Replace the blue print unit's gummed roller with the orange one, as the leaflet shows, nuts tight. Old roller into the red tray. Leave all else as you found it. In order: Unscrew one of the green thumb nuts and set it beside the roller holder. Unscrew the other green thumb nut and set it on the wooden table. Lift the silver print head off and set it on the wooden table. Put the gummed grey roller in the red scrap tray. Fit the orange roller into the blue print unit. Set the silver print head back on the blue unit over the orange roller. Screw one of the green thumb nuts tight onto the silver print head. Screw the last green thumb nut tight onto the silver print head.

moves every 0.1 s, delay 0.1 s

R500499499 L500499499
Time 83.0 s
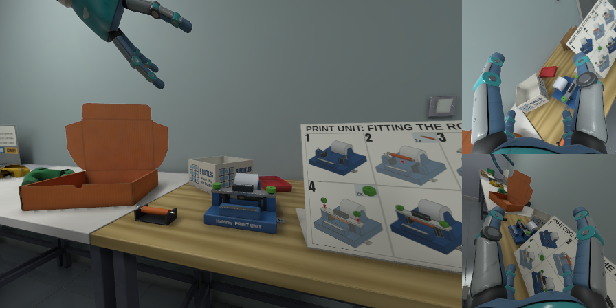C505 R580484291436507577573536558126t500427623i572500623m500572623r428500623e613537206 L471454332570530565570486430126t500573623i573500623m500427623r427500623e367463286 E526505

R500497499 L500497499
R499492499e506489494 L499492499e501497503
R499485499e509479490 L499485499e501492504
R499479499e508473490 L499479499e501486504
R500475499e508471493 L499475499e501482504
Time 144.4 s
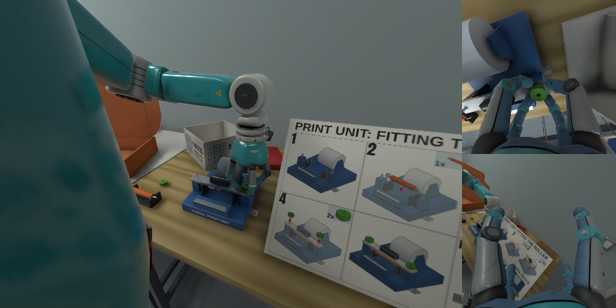C527 R600476249479507598592536517126t500427623i572500623m500572623r428500623e593520145 L512560330500600500600500495026t500519623i521500623m500480623r480500623e445499355 E554527

Lt500487493i480500490m500520489r519500490
L500499500500500500500t500485492i478500487m500524486r523500487
Lt500492496i488500494m500515492r514500493
Lt500491495i486500492m500518490r518500490
L499498499500496500500m500519490r519500490
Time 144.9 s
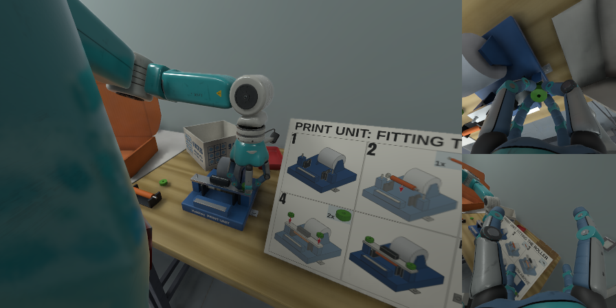C527 R600476249479507598592536517126t500427623i572500623m500572623r428500623e593520145 L513560330500600500600500491020t500515622i515500622m500481623r482500622e445499355 E554527

L499498500500477500500t500490495i485500492
L499498500500457500500i485500491m500520489
L499498499500448500500
L500498499500446500500
L500498499500446500500
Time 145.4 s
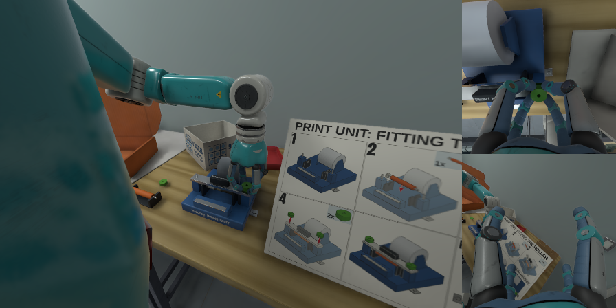C527 R600476249479507598592536517126t500427623i572500623m500572623r428500623e593520145 L512560330500600500586500550020t500515622i515500621m500481623r482500622e444504353 E554527

L500498499500446499500t500488493i482500490m499523487r522500488
L501498499500445499500t500486492i479500488m499525485r524500486
L501498499500445500500t500484490i477500485m499528482r526500483
L501498499500446500500m499528482
L501498499500446499500t500485491m499528482
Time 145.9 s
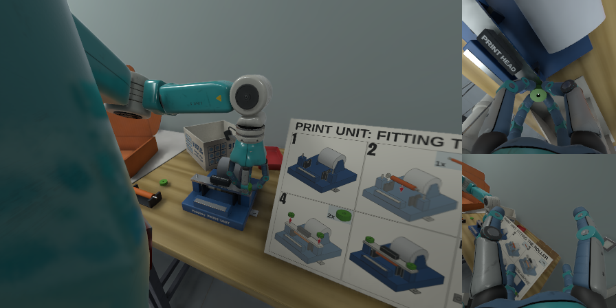C527 R600476249479507598592536517126t500427623i572500623m500572623r428500623e594520145 L512560330499600500504500600020t500514621i516500621m500481622r483500622e443512349 E554527

L501497499500445499500i476499484
L502497499500445499500t500488493i481500489m499523487r520500488
L502498500500445500500t500496498i493500497m500508497r507500497
L502498500500453499500t500501500i501500500m500499500r499500500
L502498500500490499500t500502500i501500500m500498500r498500500
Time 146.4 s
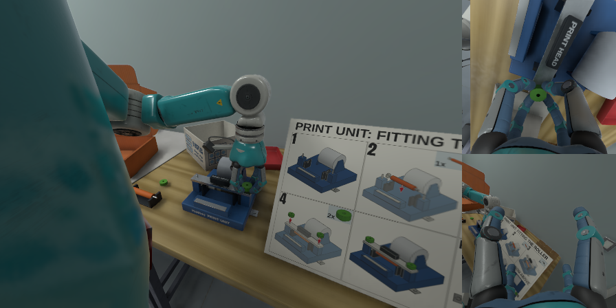C527 R600476249479507598592536517126t500427623i572500623m500572623r428500623e594520145 L512560330499600500423500564021t500515622i517500622m500481623r483500622e443520344 E554527

L502498500500531500500t500502500i502500500m500497500r497500500
L501498501501551500500t500503500i503500500m500496500r496500500
L501499500501555500500t500506500i505500500m500495500r495500501
L499499499500555500500t500506501i505500500r495500501
L499499500500554500500
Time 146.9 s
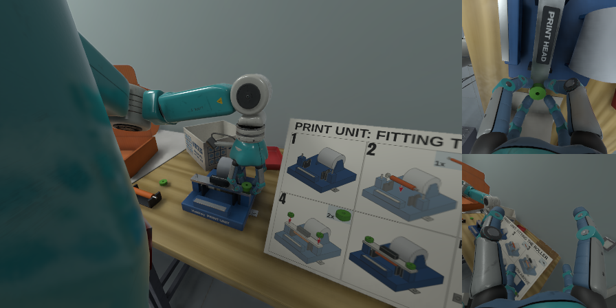C527 R600476249479507598592536517126t500427623i572500623m500572623r428500623e593520145 L513560330500600500467500594033t500522622i523500622m500476623r478500622e443513348 E554527

L499498500500555500500
L500498499500554500500t500501500
L500499499500554500500t500501500r499500500
L500499500501555500500
L499499500501555500500
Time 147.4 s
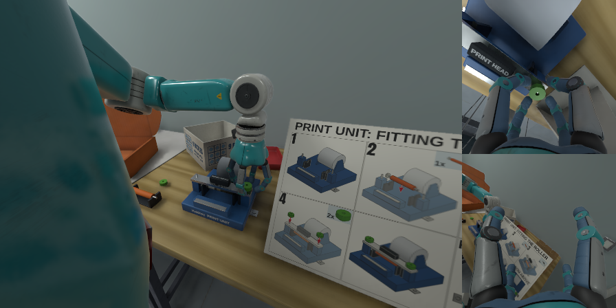C527 R600476249479507598592536517126t500427623i572500623m500572623r428500623e593520145 L513560330500600500562500579037t500525623i526500623m500475623r475500623e444505353 E554527

L499499499500555500500t500496500i497500500m500503500r504500500
L499498500500554500500i491500500m500504500
L500498500500550500500t500496500i496500500r504500500
L500499500500532500500t500496500i496500500m500504500r505500500
L500499499500512500500t500496500i496500500m500504500
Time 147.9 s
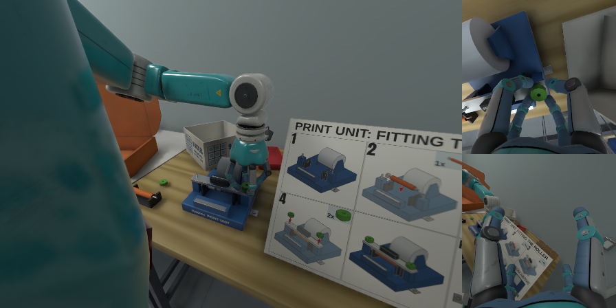C527 R600476249479507598592536517126t500427623i572500623m500572623r428500623e593520145 L512560330500600500600500501030t500522623i520500623m500478623r478500623e445499355 E554527

L499499499t500496500m500504500r504500500
Lt500498499i496500498m500504498r505500498
Lt500490495i486500492m500516492r516500492
Lt500487493i481500489m500521489r521500488
L500498500500488500500t500489494m500519490
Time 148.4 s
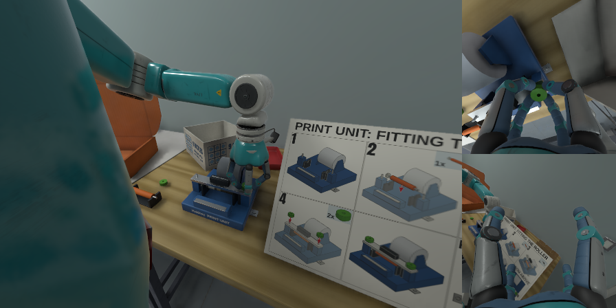C527 R600476249479507598592536517126t500427623i572500623m500572623r428500623e593520145 L513560330500600500600500491021t500515622i516500621m500481622r482500622e445499355 E554527

L499498500500466500500t500489493i482500489m500521488r522500487
L499498500500451500500m500522488
L499498499500446500500t500489494i481500490
L500498499500446500500t500487493i480500488m500524486r524500485
L500498499500446499500t500486492i478500486m500526484r526500484
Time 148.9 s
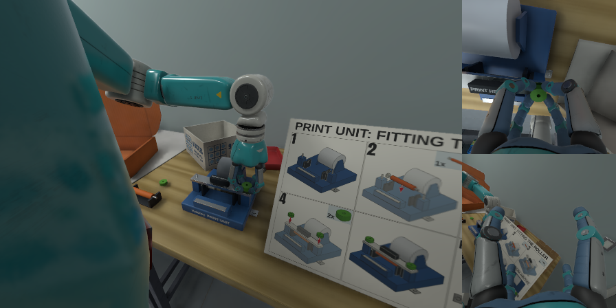C527 R600476249479507598592536517126t500427623i572500623m500572623r428500623e593520145 L512560330500600500574501567020t500515621i516500621m500481622r483500622e444504353 E554527

L500498499500446499500t500484490i474500483m500529481r528500481
L501497499500446500500t500482488i472500480m500532478r531500478
L501498499500446500500t500480487i469500477m500534475r533500475
L501498499500445499500
L502497499500445499500m500535474
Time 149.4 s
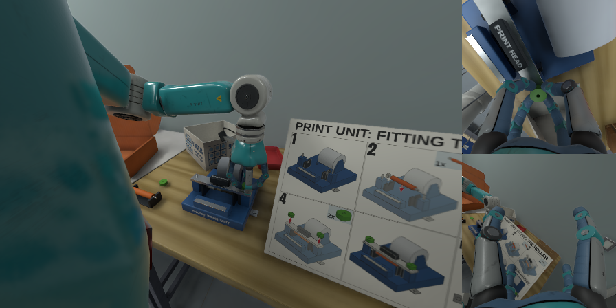C527 R600476249479507598592536517126t500427623i572500623m500572623r428500623e594520145 L512560330500600500483500599019t500514621i515500621m500481622r483500622e442512349 E554527

L502497499500446500500i469499477r533499475
L502497499500446500500t500490494i482500490m500520489r519500489
L502497500501446499500t500499500i499500500m500501500r501500500
L503498500501470499500t500501500i501500500m500499500r499500500
L502498500500512499500t500502500i502500500m500497500r497500500
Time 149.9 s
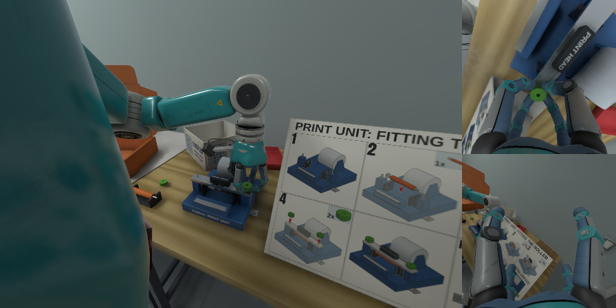C527 R600476249479507598592536517126t500427623i572500623m500572623r428500623e594520145 L512560330500600500414500551023t500516622i518500622m500480622r482500622e443521343 E554527

L502498500500543500500t500503499i502500499m500497499r497500499
L502498500500554500500i502500499m500496500r496500500
L500499500500556500500t500502499m500498500r497500500
L499499500501554500500t500501500i501500499
L499499500501554500500
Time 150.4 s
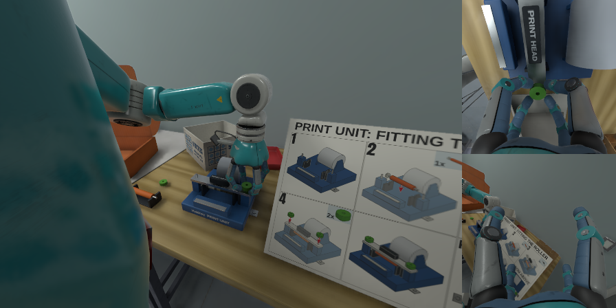C527 R600476249479507598592536517126t500427623i572500623m500572623r428500623e593520145 L513560330500600500486500599030t500520621i521500621m500477622r478500622e443512349 E554527

L500499500500555500500t500502502i502500501m500499501r498500501
L500498499500555500500t500504502i503500502m500498501r498500501
L499498500500554500500i503500502r497500501
L499499500500554500500t500503501i503500501
L500499500500554500500
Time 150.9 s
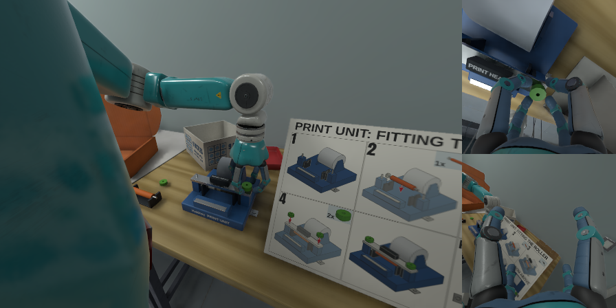C527 R600476249479507598592536517126t500427623i572500623m500572623r428500623e593520145 L512560330500600500577500564035t500524623i524500623m500475623r475500623e444504353 E554527

L500499499500554500500t500496500i496500500m500504500r504500500
L500498499500555500500t500495500
L499498500501543500500t500495500m500505500r505500500
L499499500501521500500t500496500i495500500m500505500r505500500
Lt500497500i496500500m500505500r505500500
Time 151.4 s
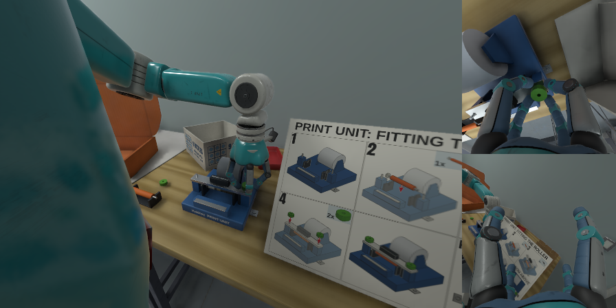C527 R600476249479507598592536517126t500427623i572500623m500572623r428500623e593520145 L512560330500600500600500491026t500519623i520500623m500480623r480500623e445499355 E554527

Lt500493496i489500495m500511495r511500495
L500499500500500500500t500486492i480500488m500521488r521500488
Lt500490494i486500492m500516491r516500491
Lt500490495i486500493m500517491r517500491
L500498500500488500500t500488493i483500490m500521488r520500488
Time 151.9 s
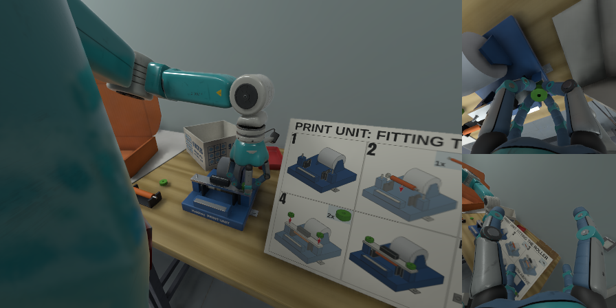C527 R600476249479507598592536517126t500427623i572500623m500572623r428500623e593520145 L512560330500600500600500491020t500516622i516500621m500482622r482500622e445499355 E554527

L500498500500466500500t500487493i481500489m500522487r522500487
L500498500500451499500
L500497500500446499500m500522487
L500497500500446500500t500484491i478500486m500525484r525500485
L501498500500446500500t500482489i475500483m500528481r527500482
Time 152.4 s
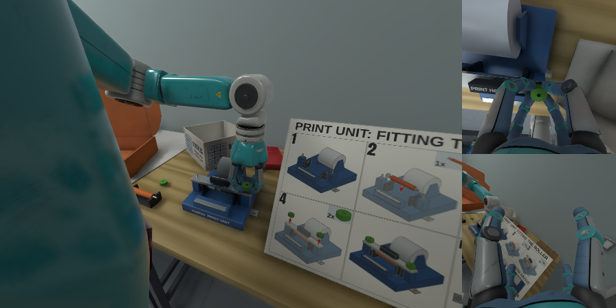C527 R600476249479507598592536517126t500427623i572500623m500572623r428500623e594520145 L512560330500600500574500567020t500515621i516500621m500482622r483500622e444504353 E554527

L501498500500446499500t500480488i472500481m500530479r530500479
L501497500500446499500
L501497500500446500500t500481488r529500480
L501498500500445500500i473500482m500529480r528500481
L501497500500445499500
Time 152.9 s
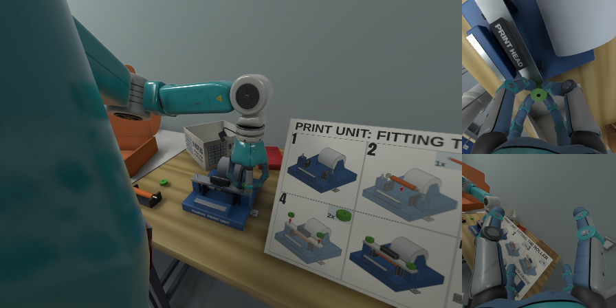C527 R600476249479507598592536517126t500427623i572500623m500572623r428500623e594520145 L512560330499600500484500599019t500515621i516500621m500482622r484500622e443512349 E554527

L501497500500446499500
L502498500500446500500t500490495i485500492m500516492r515500492
L502498500500445500500t500499500i499500500m500501500r501500500
L502498501500469499500t500501500i501500500m500499500r499500500
L501498501501512499500t500502500i502500500m500497500r498500500
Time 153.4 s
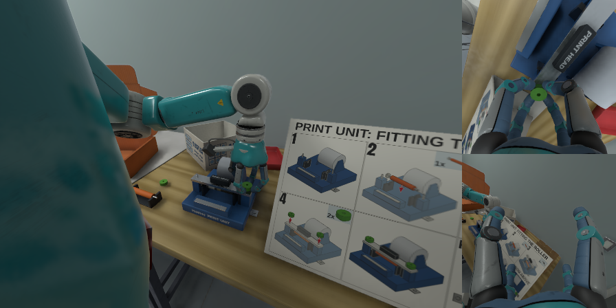C527 R600476249479507598592536517126t500427623i572500623m500572623r428500623e594520145 L512560330500600500414500550022t500517622i518500622m500481622r482500622e443520344 E554527

L501498500501543500500t500503499i502500499m500496499r497500499
L501499500500554500500t500505500i504500500m500495500r495500500
L500499500500556500500t500506500i505500500r494500501
L499499500500555500500t500505501i506500501m500497501
L499498499500555501500i503500501m500498501r497500501
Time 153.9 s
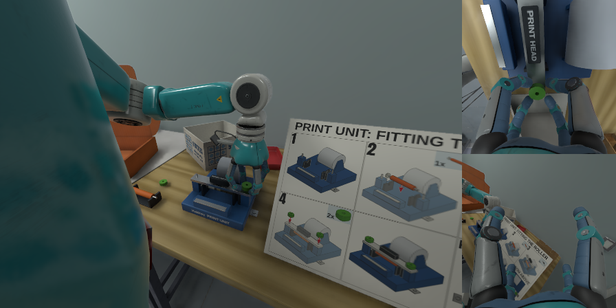C527 R600476249479507598592536517126t500427623i572500623m500572623r428500623e593520145 L513560330500600500487500599035t500524622i525500622m500476622r476500622e443511349 E554527

L499499499500554500500
L500499499500554500500
L499499500501554500500r499500500
L499499500501555500500
L500498499500554500500
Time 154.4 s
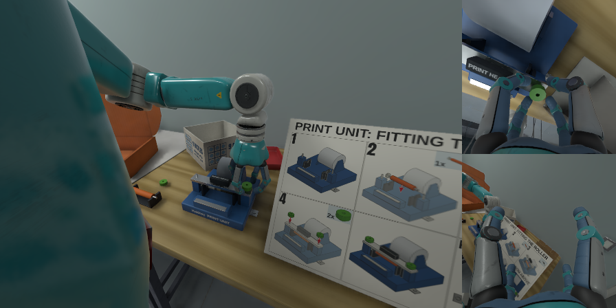C527 R600476249479507598592536517126t500427623i572500623m500572623r428500623e593520145 L512560330500600500577500564037t500525623i526500623m500475623r475500623e444503353 E554527

L500498500500554500500t500496500i495500500m500505500r504500500
L499499500500555500500
L499499499500542500500t500496500i495500500m500505500r504500500
L500498499500521500500t500496500i495500500m500505500r505500500
Lt500496500i495500500m500504500
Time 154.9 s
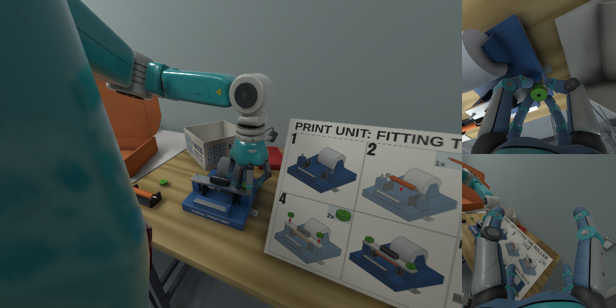C527 R600476249479507598592536517126t500427623i572500623m500572623r428500623e593520145 L513560330500600500600500491027t500520623i520500623m500480623r479500623e445498355 E554527

Lt500499500i499500499m500502499r501500500
L500499500500500500500t500494497i489500495m500512494r510500495
Lt500487492i479500488m500523487r521500488
L500499500t500481488i473500481m500530480r528500481
L500498500500488500500t500480487i470500478m500533476r531500478
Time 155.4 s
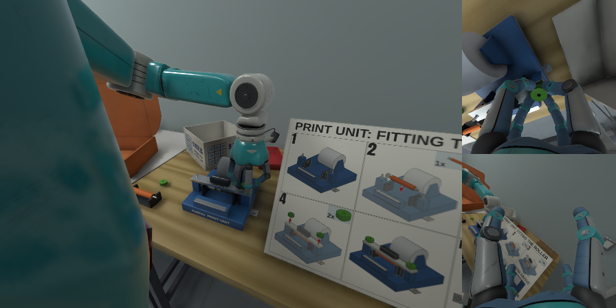C527 R600476249479507598592536517126t500427623i572500623m500572623r428500623e593520145 L512560330500600500600500491019t500515621i515500621m500482622r483500622e445499355 E554527

L500498500500466500500t500479486i469500476m500534474r533500475
L500498500500451499500t500478485i468500474m500536472r534500473
L500498500500447499500i467500474m500536471r534500473
L500497500500447500500
L501498500500445500500
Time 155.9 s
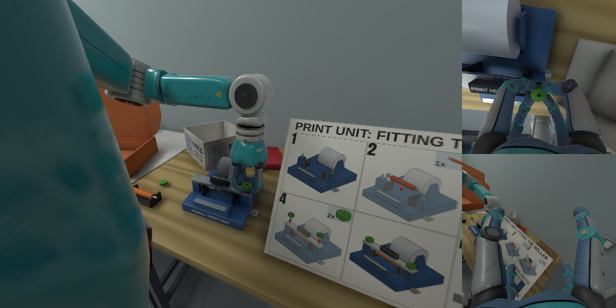C527 R600476249479507598592536517126t500427623i572500623m500572623r428500623e594520145 L512560330500600500575500566018t500515621i515500621m500483622r483500621e444504353 E554527

L501498500500445500500
L501497500500446499500
L501497500500445499500i467500473r534500473
L501498500500446500500
L502498500500445500500m500536470
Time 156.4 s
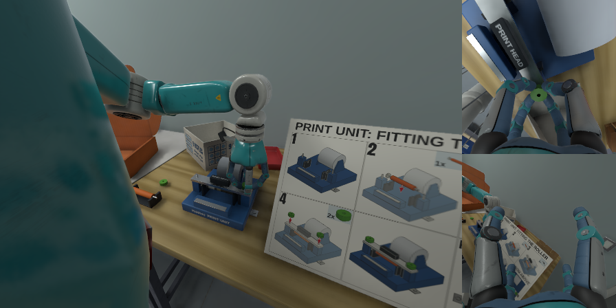C527 R600476249479507598592536517126t500427623i572500623m500572623r428500623e594520145 L512560330500600499484501599018t500515621i515500621m500483622r483500621e443512349 E554527

L502497500500446500500
L502497500501445499500t500488493i480500489m500521488r520500489
L502498501501445499500t500499500i499500500m500500501r501500500
L502498501500470499500t500501500i501500500m500499500r499500500
L502498501500512500500t500502500i502500500m500498500r497500500
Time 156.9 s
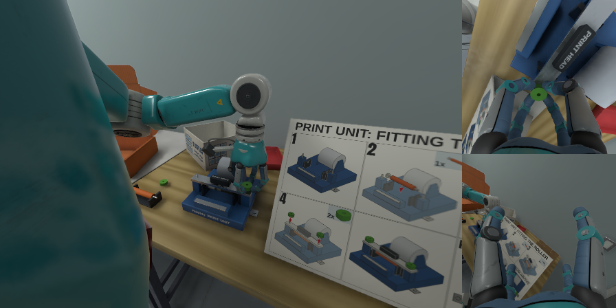C527 R600476249479507598592536517126t500427623i572500623m500572623r428500623e594520145 L512560330500600500414500551022t500517622i518500622m500481623r482500622e443520344 E554527

L501499501500543500500t500503499i502500499m500497499r497500499
L501499500501554500500i502500499m500497500r497500500
L500499500501556500500
L499498500500555500500
L499498500500554501500i499500499m500499500
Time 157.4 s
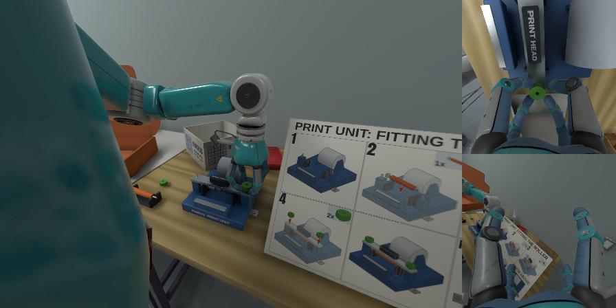C527 R600476249479507598592536517126t500427623i572500623m500572623r428500623e593520145 L513560330500600500487500599028t500520621i521500621m500478622r479500622e443511350 E554527

L499499499500554500500
L500499499500554500500t500502501i502500501m500498500r498500501
L500499499500555500500t500503502i503500502m500497501r497500501
L499499500500554500500t500504502i504500502
L499499500500554500500r497500500
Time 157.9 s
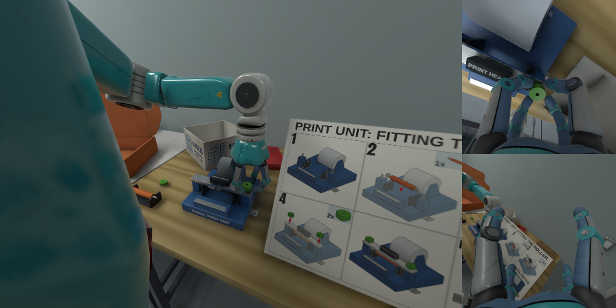C527 R600476249479507598592536517126t500427623i572500623m500572623r428500623e593520145 L513560330500600500576500564034t500523622i523500623m500476623r477500622e444503353 E554527

L499498500501555500500t500497501i497500501m500505500r503500501
L500498499501554500500
L500499499500542500500t500495500i495500500m500505500
L500499500500521500500t500496500i495500500m500505500r505500500
L499499500t500496498i494500497m500506497r506500497
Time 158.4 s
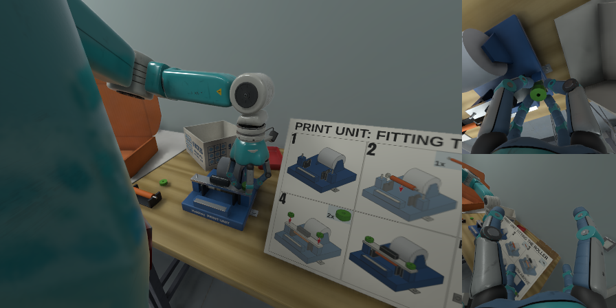C527 R600476249479507598592536517126t500427623i572500623m500572623r428500623e593520145 L513560330500600500600500491025t500518623i519500623m500480624r480500623e445498355 E554527

Lt500489494i483500491m500518491r517500491
Lt500488493i482500489m500520488r520500489
L500498500500487500500i484500491m500518490r518500490
L500498500500466500500t500487493i481500489m500522487r521500488
L500498500500451499500t500486492i479500487m500524486r523500486
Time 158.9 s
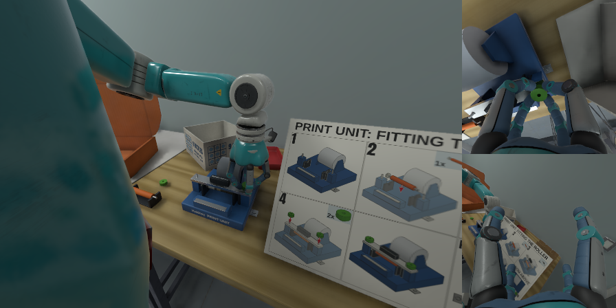C527 R600476249479507598592536517126t500427623i572500623m500572623r428500623e593520145 L512560330499600500599500513020t500516621i516500621m500483622r482500622e445500355 E554527

L500497500500446499500m500524485r524500486
L500497500500446500500t500484490i475500484m500527482r526500483
L501498500500446500500t500485491i477500486m500526484r525500485
L501497500500445499500t500484490i475500484m500527482r526500483
L501497500500445499500t500481488i472500480m500531478r529500479
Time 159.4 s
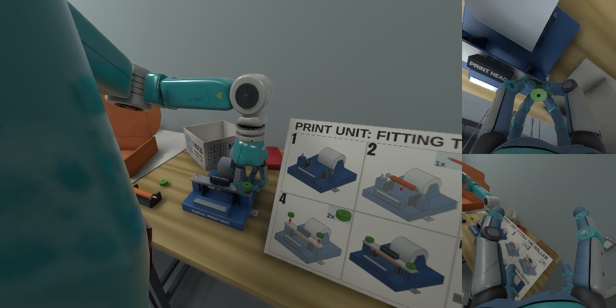C527 R600476249479507598592536517126t500427623i572500623m500572623r428500623e594520145 L512560330500600500542500591019t500515621i516500621m500483622r483500622e443507352 E554527

L501497500500446499500t500479485i469500476m500534474r532500475
L501497500500446500500
L501497500500446500500t500479486i468500476r532500476
L501497500500446499500t500478484i467500474m500535472r533500474
L502497500500445499500t500488493i481500489m500520488r519500489
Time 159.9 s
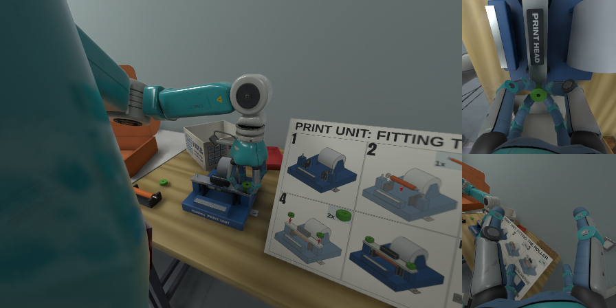C527 R600476249479507598592536517126t500427623i572500623m500572623r428500623e594520145 L512560330500600500447500585018t500515621i516500621m500483622r484500621e443515347 E554527

L502497500500445499500t500500499i499500500m500501500r501500500
L502497501501469500500t500501500i501500500m500499500r499500500
L501498501501512500500t500502500i502500500m500497500r497500500
L501498501500543500500t500502500i502500500m500497500r497500500
L501498500500554500500t500502500i502500499m500497500r497500500
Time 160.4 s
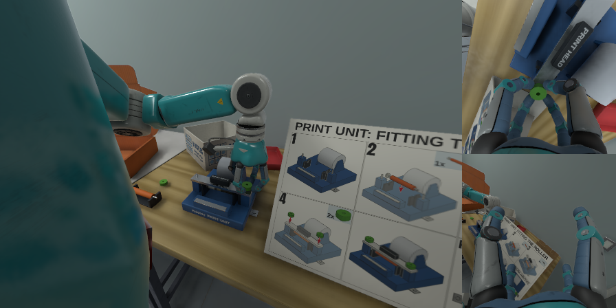C527 R600476249479507598592536517126t500427623i572500623m500572623r428500623e593520145 L512560330500600500432500573025t500519621i520500622m500480622r481500622e443517346 E554527

L500499500500555500500t500502500
L499499499500555500500t500501500
L499499499500555500500r499500500
L499499499500554500500
L499499500500554500500t500502500i501500500m500498500r498500500
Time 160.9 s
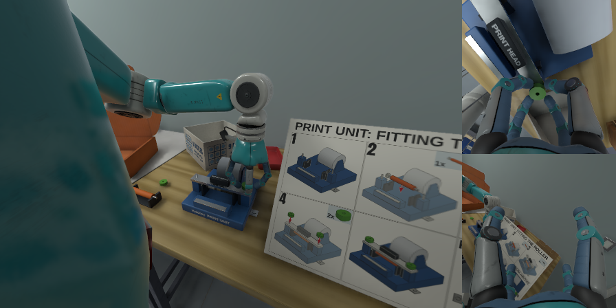C527 R600476249479507598592536517126t500427623i572500623m500572623r428500623e593520145 L512560330500600500526500596029t500520621i521500621m500478622r479500622e443508351 E554527

L500498500500555500500t500503501i503500501m500497500r497500501
L500498500501555500500t500504501r497500501
L499499499501554500500t500503501i503500501
L499499499500554500500t500498501i498500501m500503501r503500501
L500499499500554500500
